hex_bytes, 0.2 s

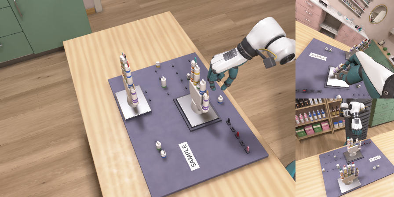R 165 734 656, -12 99 -7, -99 -13 -4, 6, tips 15 31 124, 15 62 126, 7 43 76, -10 40 67, -22 40 59. Base. Camera 1783, -7 76 65, 100 9 0

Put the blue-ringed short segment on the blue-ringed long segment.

6A271E96E8877D771DEEA80080080080080080080080080080080080080C7F3809800800800
